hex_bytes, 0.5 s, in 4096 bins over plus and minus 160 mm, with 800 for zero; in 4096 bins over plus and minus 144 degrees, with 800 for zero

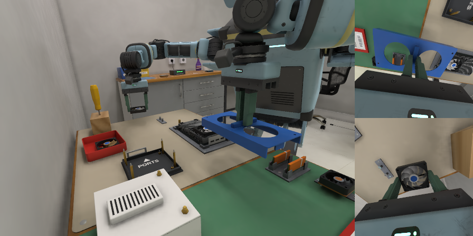R -194 200 774, 0 100 -1, -97 0 -24, 69. L 142 136 373, -1 100 1, -45 -1 89, 9. Base. Camera 274, -2 32 95, 100 6 0

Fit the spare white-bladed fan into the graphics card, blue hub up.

B4248562E7FF7FA7BB774800800800800800800FFE800800800
